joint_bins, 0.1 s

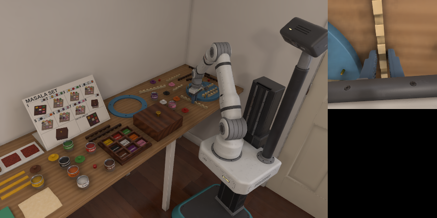R joints 112 40 101 0 39 141, -147 -509 876, 0 0 -100, 96 29 0, 19. Torso joints 509. Base. Camera 916 570 1859, -48 -66 -58, -82 57 5

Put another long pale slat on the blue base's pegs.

128 128 128 128 128 128 4 128 128 128 128
